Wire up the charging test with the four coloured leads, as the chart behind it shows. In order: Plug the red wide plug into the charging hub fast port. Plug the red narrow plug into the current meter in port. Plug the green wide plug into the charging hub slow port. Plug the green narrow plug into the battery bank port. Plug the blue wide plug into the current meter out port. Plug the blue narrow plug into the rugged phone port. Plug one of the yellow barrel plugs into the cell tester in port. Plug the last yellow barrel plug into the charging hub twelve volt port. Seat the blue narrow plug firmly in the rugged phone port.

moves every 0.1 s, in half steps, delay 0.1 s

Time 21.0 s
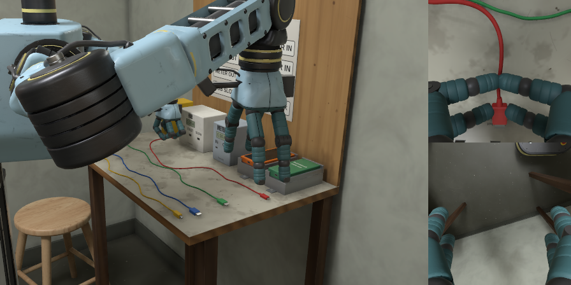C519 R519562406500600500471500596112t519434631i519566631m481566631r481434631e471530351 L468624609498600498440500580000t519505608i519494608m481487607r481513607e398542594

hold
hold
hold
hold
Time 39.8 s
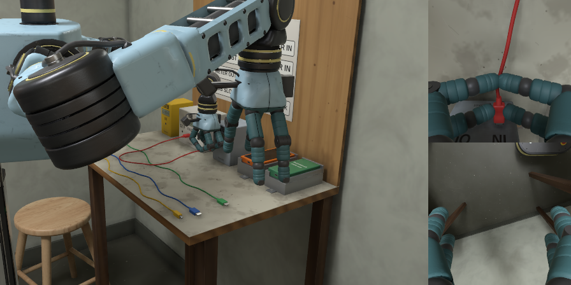C519 R518562406500600500471500596112t519434631i519566631m481566631r481434631e471530351 L499624584498600497441501581000t519505608i519493608m481488607r481511607e426550591

L504494504493500507500
L506498505496500504500
L505504507505500491500
L503504506507500489500
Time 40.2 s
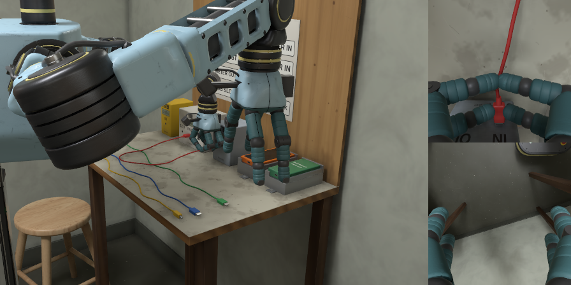C519 R518562406500600500471500596112t519434631i519566631m481566631r481434631e471530351 L499624584498600497441501581000t519505608i519493608m481488607r481511607e426550591

L503500506500500498500
L504498504495500506500
L504498504
hold
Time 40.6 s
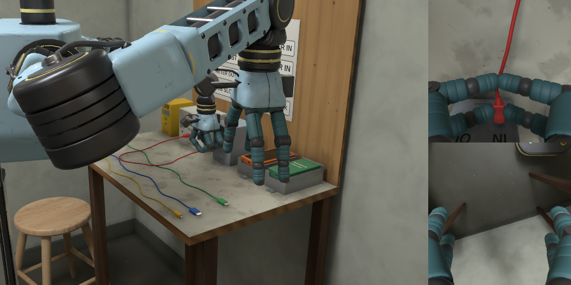C519 R518562406500600500471500596112t519434631i519566631m481566631r481434631e471530351 L499624584500600498441501581000t519505608i519493608m481488607r481511607e425550592

hold
hold
L498500502t500493495i500511492m500509494r500492495
L496500500t500492493i500513489m500511492r500489492
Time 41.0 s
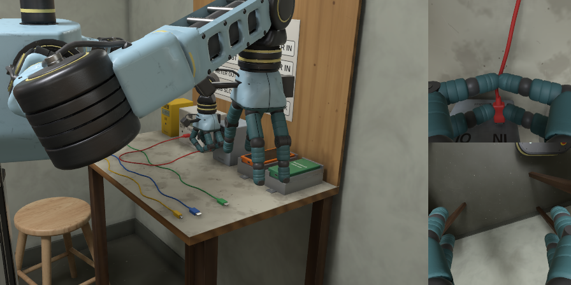C519 R518562406500600500471500596112t519434631i519566631m481566631r481434631e471530351 L499624584500600498441501581000t519505608i519493608m481488607r481511607e426551592

L496500500t500497496i500508493m500508495r500493495
L496500500t500506499i500497498m500500499r500501500
Lt500512501i500489501m500495502r500506502
Lt500512501i500487501m500494502r500507502
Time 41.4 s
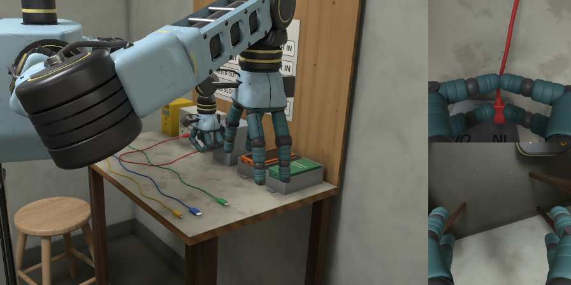C519 R519562406500600500471500596112t519434631i519566631m481566631r481434631e471530351 L499624584500600498441501581000t519508607i519493607m481487607r481512607e425550592

Li500490502m500494502r500507502
Lm500497501r500504501
Li500499500r500501500
hold
L492500497r500499500
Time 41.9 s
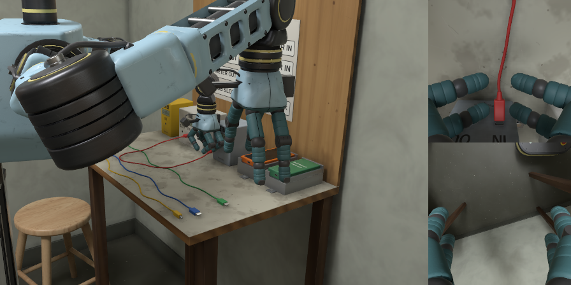C519 R518562406500600500471500596112t519434631i519566631m481566631r481434631e471530351 L499624584499600498441501581020t519518609i519482609m481482609r481519609e425550592

L489502493502500498500
L485502490
L485502490504502498500t500495500i500505500m500505500r500495500
L489502493
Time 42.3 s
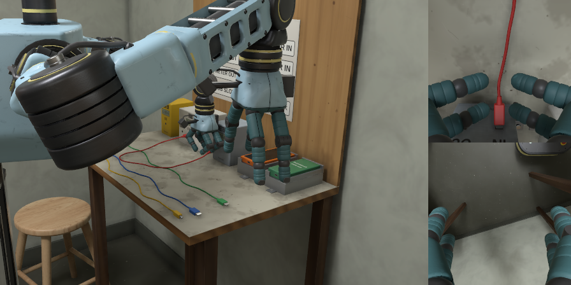C519 R518562406500600500471500596112t519434631i519566631m481566631r481434631e471530351 L497625583500600499441501581020t519518609i519482609m481482609r481518609e424550592

Lm500505500
L496500498t500495500i500505500m500505500r500495500
Lt500495500i500505500m500505500r500495500
Li500505500m500505500
